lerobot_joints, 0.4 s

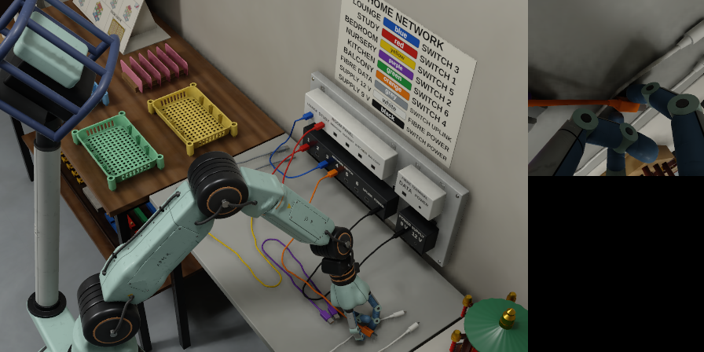R joints 16 25 104 -41 33 94, 476 -250 11, 10 -45 -89, 20 -86 46, 31, tips 0 28 102, 18 10 147, -19 11 147. Torso joints 114. Base. Camera -269 -919 1465, 40 59 -70, 83 -56 1
{"j1.pos": 16.4, "j2.pos": 25.0, "j3.pos": 103.8, "j4.pos": -40.6, "j5.pos": 32.5, "j6.pos": 94.5, "grip.pos": 22, "thumb_x.pos": 0.0, "thumb_y.pos": 28.2, "thumb_z.pos": 101.8, "index_x.pos": 18.2, "index_y.pos": 10.4, "index_z.pos": 146.5, "middle_x.pos": -18.7, "middle_y.pos": 10.8, "middle_z.pos": 146.5, "t1.pos": 114.0, "forward.pos": 0.0, "left.pos": 0.0, "turn_left.pos": 0.0}

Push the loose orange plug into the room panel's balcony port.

{"j1.pos": 16.3, "j2.pos": 25.9, "j3.pos": 101.4, "j4.pos": -37.8, "j5.pos": 35.4, "j6.pos": 89.9, "grip.pos": 22, "thumb_x.pos": 0.0, "thumb_y.pos": 28.1, "thumb_z.pos": 102.4, "index_x.pos": 17.8, "index_y.pos": 10.3, "index_z.pos": 146.5, "middle_x.pos": -19.2, "middle_y.pos": 10.5, "middle_z.pos": 145.9, "t1.pos": 114.0, "forward.pos": 0.0, "left.pos": 0.0, "turn_left.pos": 0.0}
